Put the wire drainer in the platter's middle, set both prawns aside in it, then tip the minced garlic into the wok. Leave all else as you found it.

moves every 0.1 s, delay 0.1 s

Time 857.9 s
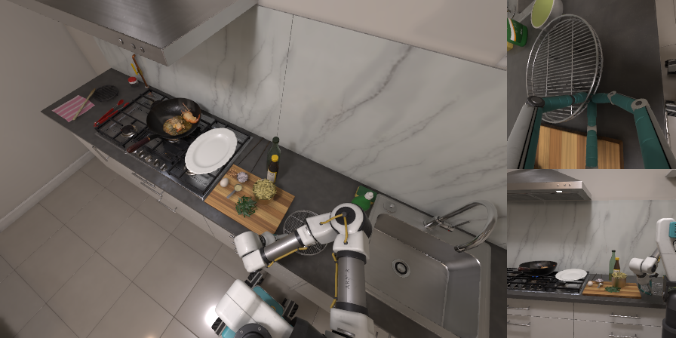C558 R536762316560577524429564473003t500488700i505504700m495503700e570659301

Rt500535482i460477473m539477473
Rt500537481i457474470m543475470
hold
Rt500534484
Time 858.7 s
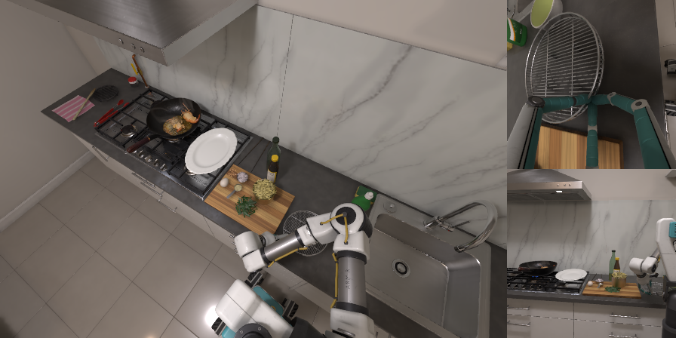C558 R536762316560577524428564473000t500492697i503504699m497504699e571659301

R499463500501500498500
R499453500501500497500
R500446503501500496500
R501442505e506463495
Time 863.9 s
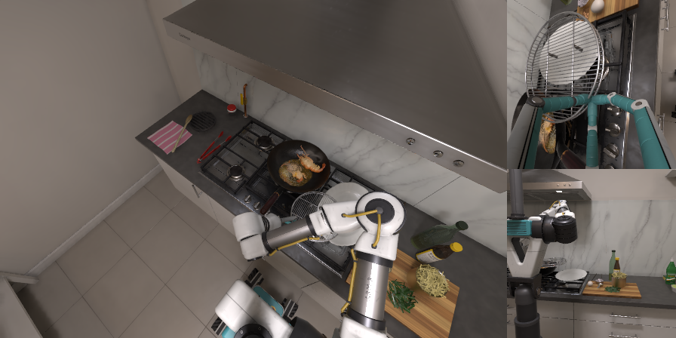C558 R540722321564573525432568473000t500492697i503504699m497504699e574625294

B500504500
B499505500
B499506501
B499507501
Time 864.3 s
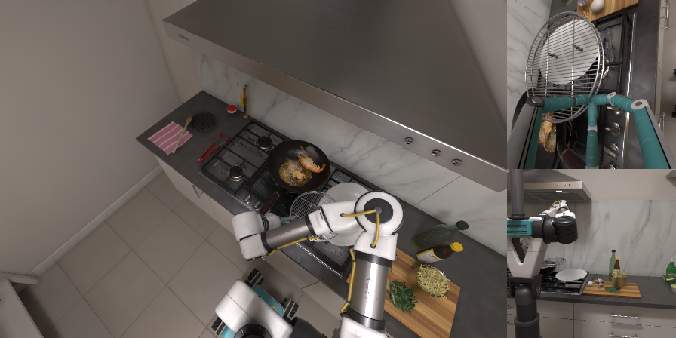C558 R539722322564573525432568473000t500492697i503504699m497504699e572625296

B499507500
B499508500
B499508501
B499509501
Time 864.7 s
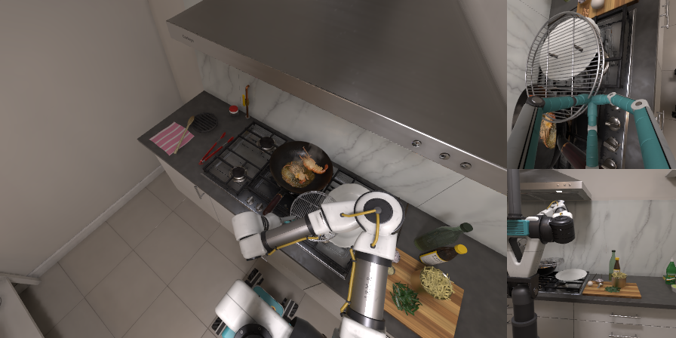C558 R539722322564573525432568473000t500492697i503504699m497504699e572625295

B499510501
B498510501
B498510501
B498511501
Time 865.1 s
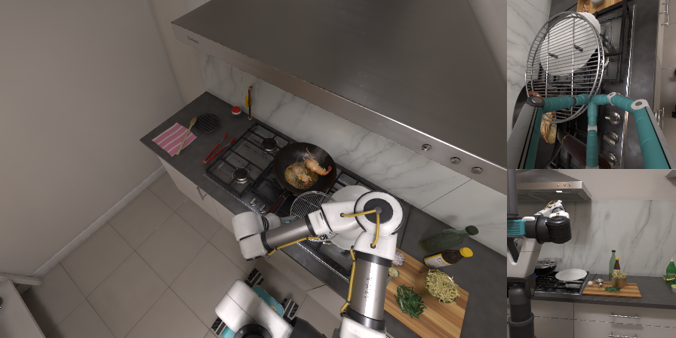C558 R539722322564573525432568473000t500492697i503504699m497504699e573625295

B499511501
B499511501
B499510501
B498510501
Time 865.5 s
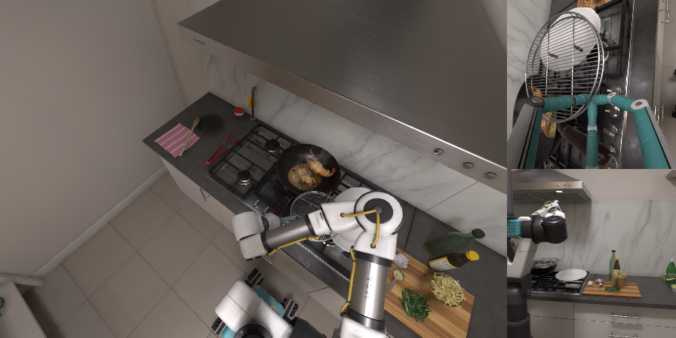C558 R539722322564573525432568473000t500492697i503504699m497504699e573625295

B498510501
B499510501
B499510500
B499509500
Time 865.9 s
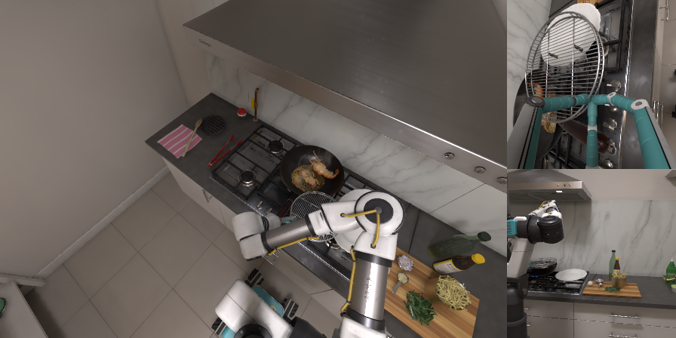C558 R539722322564573525432568473000t500492697i503504699m497504699e573625295

B499508501
B499507501
B499506501
B499505500
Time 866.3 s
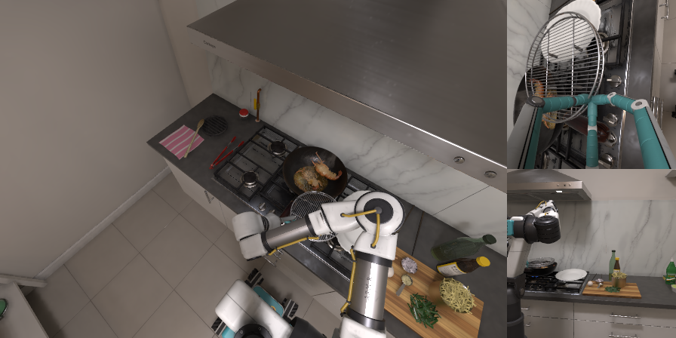C558 R539722321564573525432568473000t500492697i503504699m497504699e573625295

B499505500
B499504500
hold
B500501500
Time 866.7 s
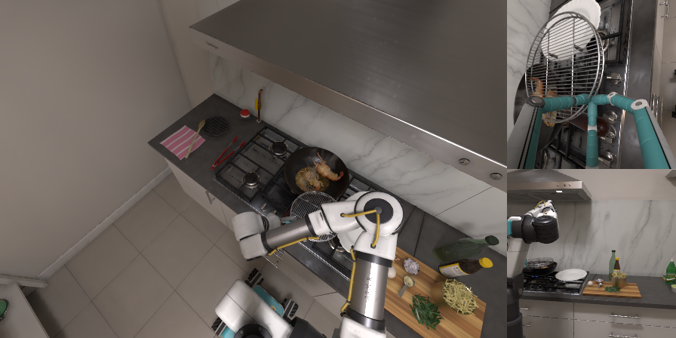C558 R539722321564573525432569473000t500492697i503504699m497504699e573625295

hold
hold
B500501500
B500502501
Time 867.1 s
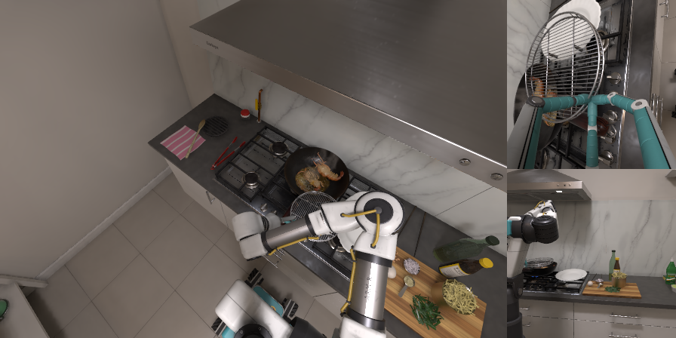C558 R539722322564573525432568473000t500492697i503504699m497504699e573625295

B500503501
B499503500
B499504500
B499504500
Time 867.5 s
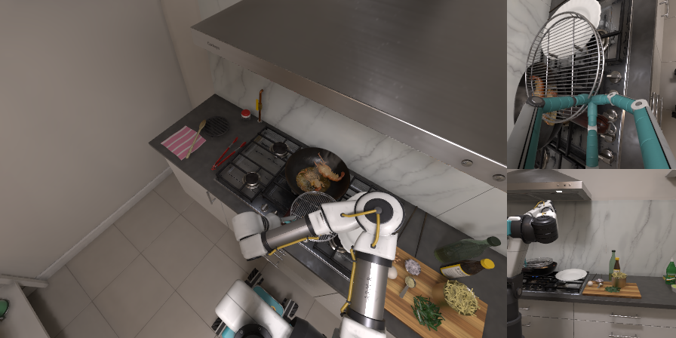C558 R539722322564573525432568473000t500492697i503504699m497504699e573625295

B500504500
B500504500
B499505501
B499505501
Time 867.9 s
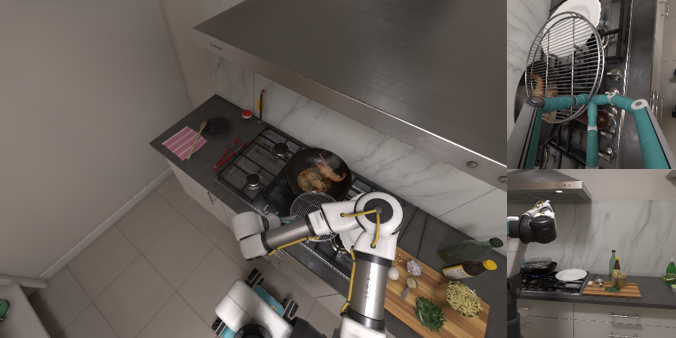C558 R539722322564573525432568473000t500492697i503504699m497504699e572625295

B499505501
B499505500
B499506500
B500506500
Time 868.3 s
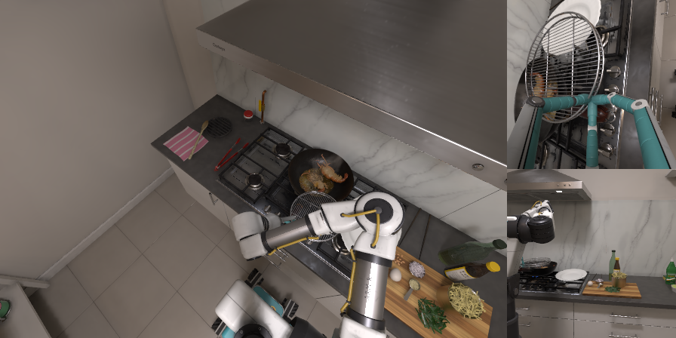C558 R539722322564573525432568473000t500492697i503504699m497504699e573625295

B500505501
B499504501
B499504500
B499504500
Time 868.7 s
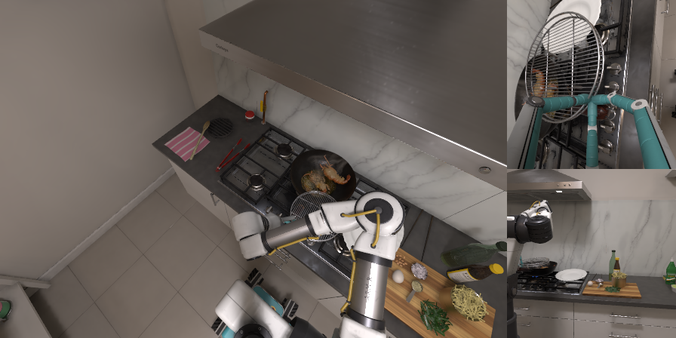C558 R539722321564573525432568473000t500492697i503504699m497504699e573625295

B500504500
B500503500
B500502500
B499502501
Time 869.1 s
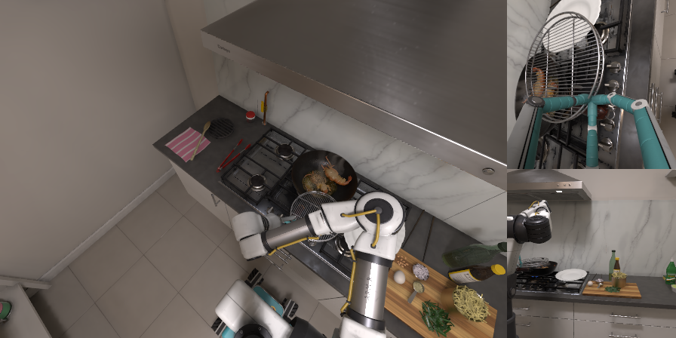C558 R539722321564573525432568473000t500492697i503504699m497504699e573625295

hold
hold
hold
hold
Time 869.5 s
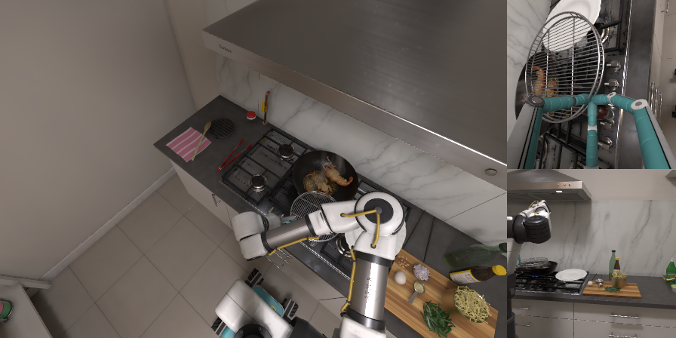C558 R539722321564573525432568473000t500492697i503504699m497504699e573625295

R512496500
R526493501500499500500
R545492502500497500500
R557494501500496500500
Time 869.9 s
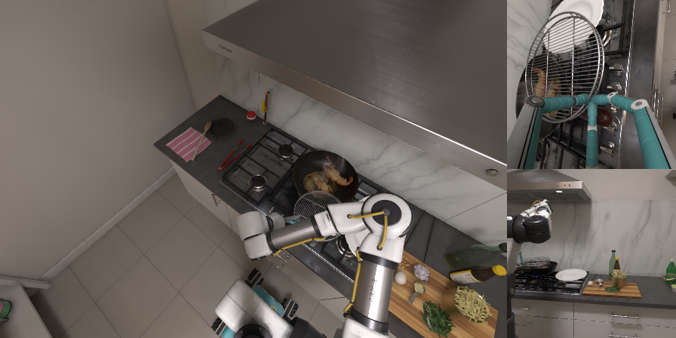C558 R547720322563573525432568472000t500492697i503504699m497504699e581623291

R564499500500494500500
R565504499500494500500
R565507499500493500500
R565509499500493500500
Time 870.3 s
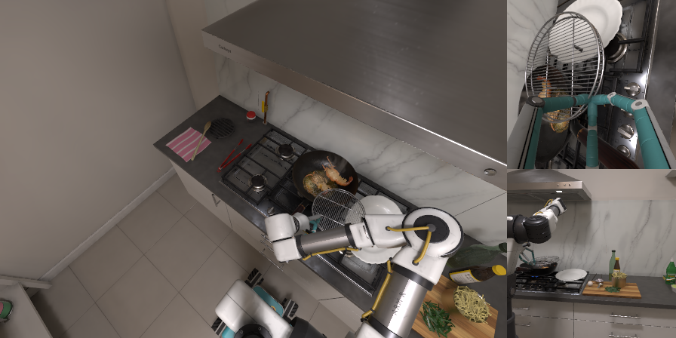C558 R568721323561574530434567468000t500492697i503504699m497504699e600621279

R565510498499492500500
R564512496499491500500
R562514492499488501500e562525432
R561516487499486501500e568545418
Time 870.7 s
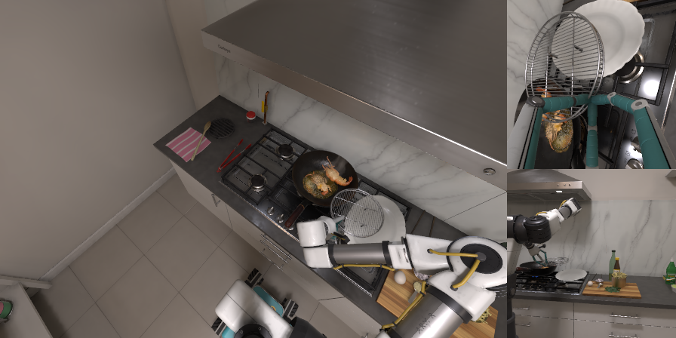C558 R590726322556575535437566460000t500492697i503504699m497504699e618623261

R561519481499483502500e567561400
R560521477499481501500e556566388
R559522475500480501500e540566378
R557522474500480501500e522559379
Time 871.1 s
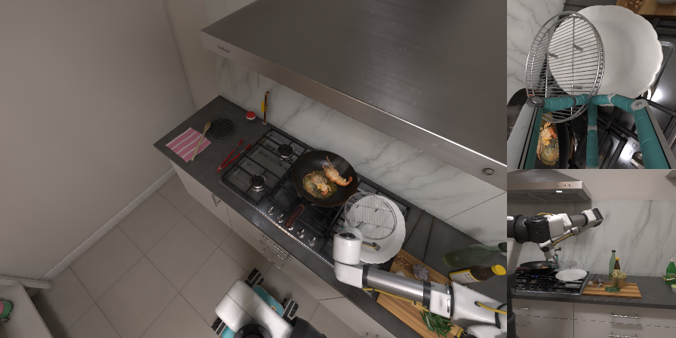C558 R610734317545578544444563446000t500492697i503504699m497504699e638644226

R551519477500482501500e508547394
R542514481500485500500e498531417
R525508489500490500500
R511503496
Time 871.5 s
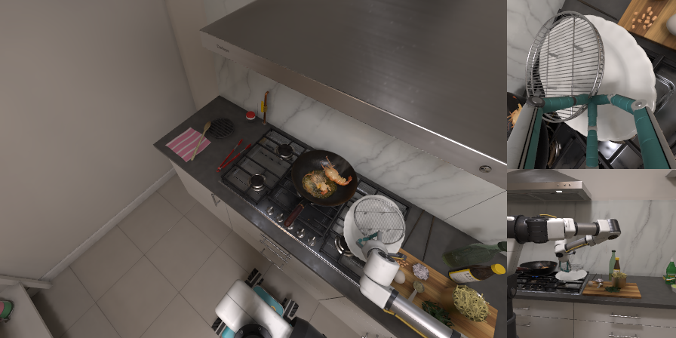C558 R624739311535579551454562436000t500492697i503504699m497504699e639656198

hold
hold
R498498500
hold
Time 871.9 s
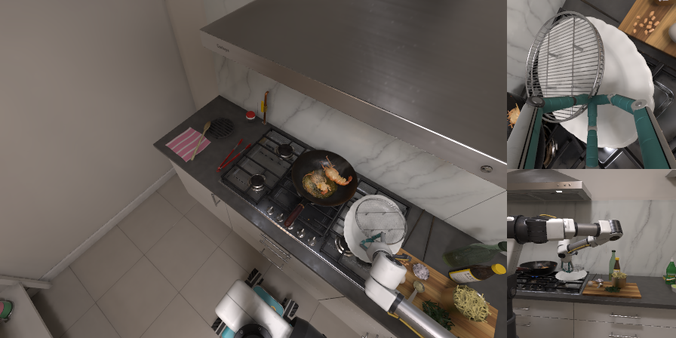C558 R625740311534579551455562435000t500492697i503504699m497504699e639656196

hold
hold
R498498501
hold
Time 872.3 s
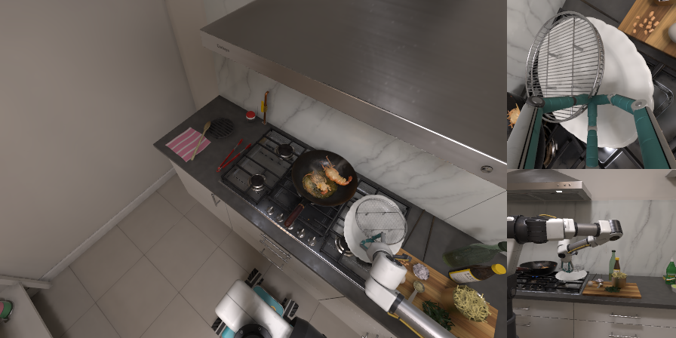C558 R625740311534579551455562435000t500492697i503504699m497504699e639656196

hold
hold
R498506498
R497514496501500500500e498514492
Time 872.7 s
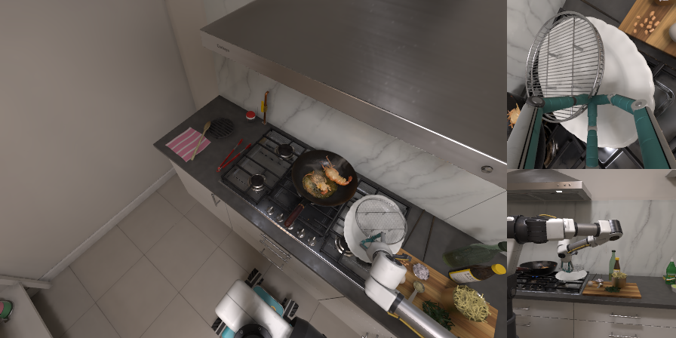C558 R625740311534579551455562435000t500492697i503504699m497504699e639656196

R496522495e498521492
R497524495e498521491
R497522496501500500500
R498514498
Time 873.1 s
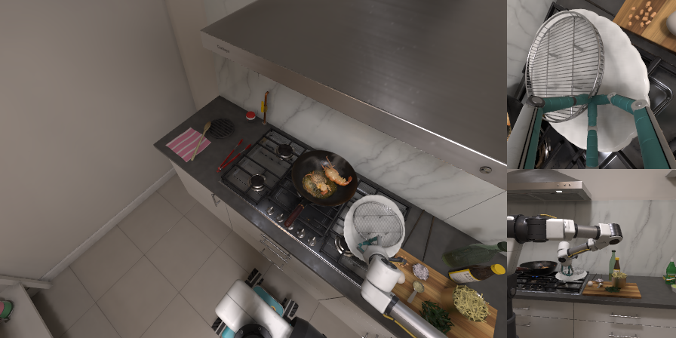C558 R625748309534579552455562435000t500492697i503504699m497504699e638663195

R498507499
hold
hold
hold
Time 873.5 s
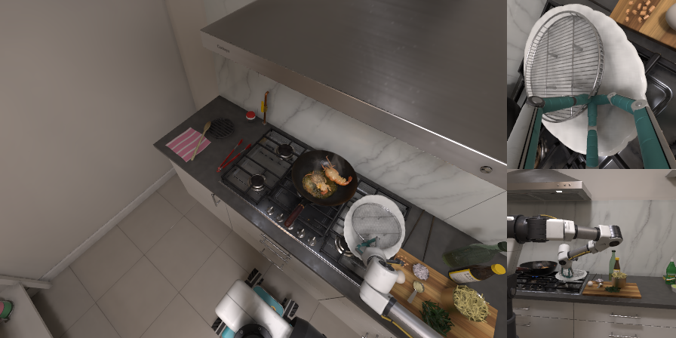C558 R625751309534578552455562436000t500492697i503504699m497504699e638664195

R499499500500500500500t500526489i467479480m533480480
Rt500509497i488493495m512493495
Rt500499500i501500500m499500500
Rt500499500i501500500m499500500
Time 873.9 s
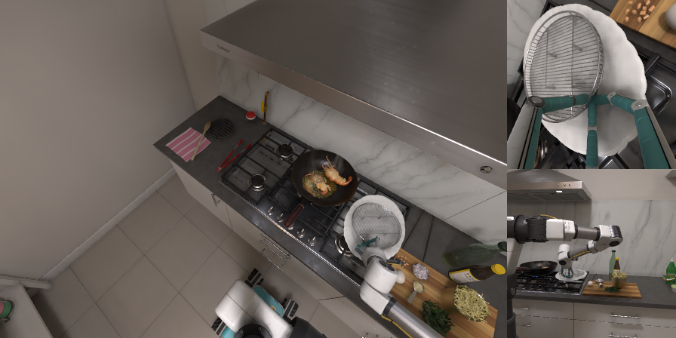C558 R625751309533579552455562436001t500491698i504505699m495504699e638664195

Rt500499500i501501500m499501500
R498499500t500499499i501501499m499501499
Rt500495500i506503500m495503500
Rt500488501i510504500m490504500
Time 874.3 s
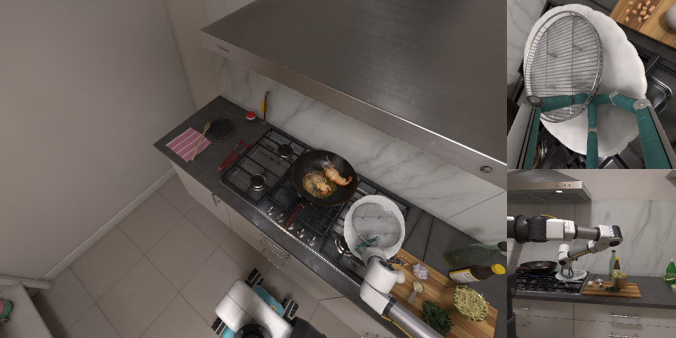C558 R625751309534579552455562436008t500488698i507507699m493506699e638664195

Rt500490501i509503500
Rt500496501i506502500
Rt500502500m498501500
Ri501500500
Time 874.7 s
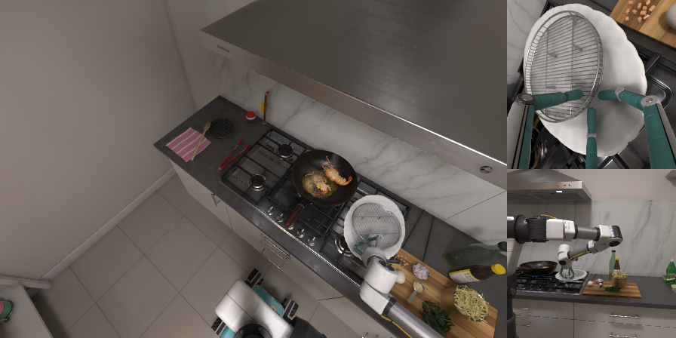C558 R625751309534579552455562436026t500479699i516510699m484510699e638665195

Rt500501500
hold
hold
R496489495t500494500i506503500m494503500
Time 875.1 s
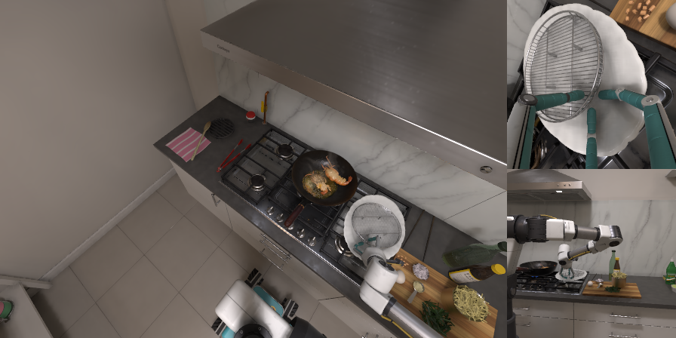C558 R625751309534579552455562436026t500480699i516510699m484510699e638665195

R493478491500501501500t500488500i511506500m489506500
R489465490502505503500t500484500i514508500m486508500
R487458495504513507500t500483500i515509500m485509500
R489459510508527515500t500484500i515509500m485509500
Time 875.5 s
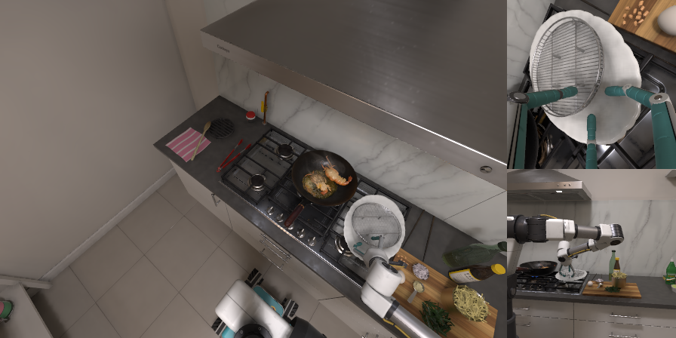C558 R622741307534579552449562440061t500463699i531518699m469518699e638662192

R492465526512539523500t500489500e505489531
R494470538514548528500
R495472542515551530500
R495472542516552530500
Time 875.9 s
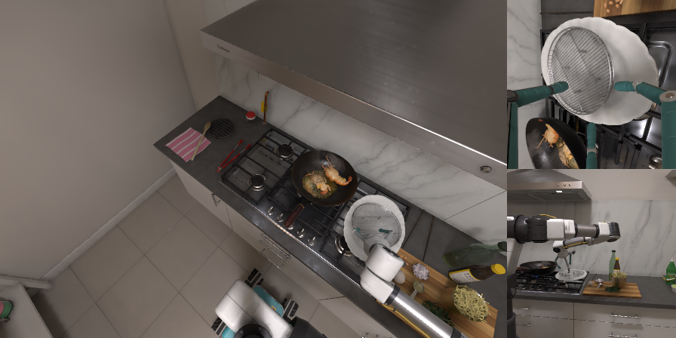C558 R620731317535582546413546484083t500452699i541524699m459524699e640659205

R495472541516553530500e500497541
R495476541517553529500e498498541
R493480542517554527500e496501544
R491486542517555524500e493508548
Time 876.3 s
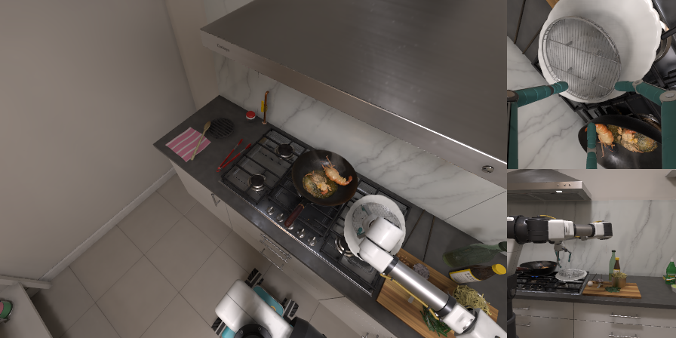C558 R619722330533585541413511547083t500452699i542524699m458524699e639657221

R489492543517556522500e489513554
R488495544517557521500e486515554
R487497544517557520500e483514554
R487497544517557520500
